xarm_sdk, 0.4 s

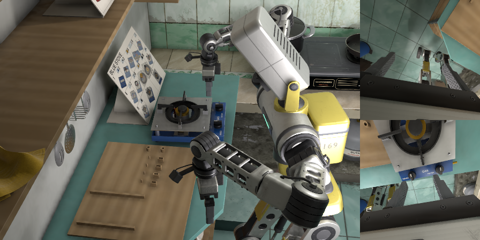R 221 -468 212, 0 1 -100, -22 -98 -1, 60. L 340 249 321, 0 0 -100, 0 -100 0, 110. Base. Camera 467 1188 1338, -6 -79 -61, -99 11 -5
right.set_servo_cartesian([221.0, -468.2, 211.9, -179.6, -0.1, -12.6])
right.set_gripper_position(461)
left.set_servo_cartesian([340.3, 249.3, 321.2, 180.0, 0.0, 0.1])
left.set_gripper_position(850)
base.move(0.0, 0.0, 0.0)

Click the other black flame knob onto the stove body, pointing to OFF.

right.set_servo_cartesian([225.1, -476.4, 211.4, -179.8, -0.1, -12.7])
left.set_servo_cartesian([340.0, 249.6, 321.4, 180.0, -0.1, 0.1])
base.move(-0.1, 0.0, 0.0)
